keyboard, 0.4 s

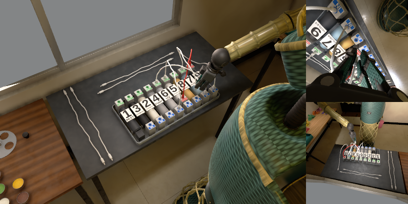R 277 1081 877, -26 96 5, -28 -3 -96, 13. Base. Camera 1295, 1 82 58, 100 -2 0

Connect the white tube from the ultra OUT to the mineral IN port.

> d19 f59 w4 i1 q4 j6 x12 B 0 0 0.1
